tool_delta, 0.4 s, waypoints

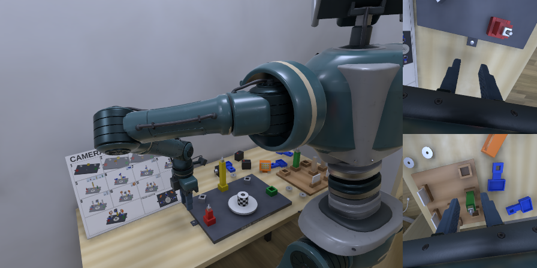R 372 497 984, -4 100 -1, -49 -1 87, 36. L -83 559 682, 0 100 0, 48 0 -88, 32. Base. Camera 662, -2 40 92, 100 6 0

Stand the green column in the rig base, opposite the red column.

R458494522501496500500 L501500500500500500500 B500500500
